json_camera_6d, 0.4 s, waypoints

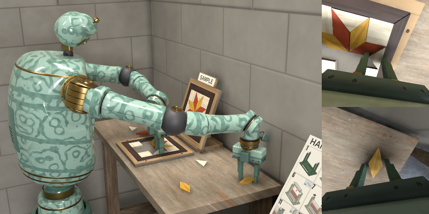R 317 256 1489, 3 95 30, 81 15 -57, 47. L -6 178 1729, 4 95 29, 39 26 -89, 33. Base. Camera 1512, -3 -95 -30
{"right": {"position": [0.317, 0.256, 1.489], "rotation": [0.585, -0.257, 0.769, 0.810, 0.152, -0.566], "gripper": 0.047}, "left": {"position": [-0.006, 0.178, 1.729], "rotation": [0.921, -0.147, 0.360, 0.387, 0.258, -0.885], "gripper": 0.033}, "base": [0.000, 0.000, 0.000]}

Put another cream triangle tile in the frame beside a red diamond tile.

{"right": {"position": [0.317, 0.255, 1.489], "rotation": [0.585, -0.257, 0.769, 0.810, 0.152, -0.566], "gripper": 0.007}, "left": {"position": [-0.005, 0.177, 1.728], "rotation": [0.921, -0.147, 0.360, 0.387, 0.258, -0.885], "gripper": 0.048}, "base": [0.000, 0.000, 0.000]}
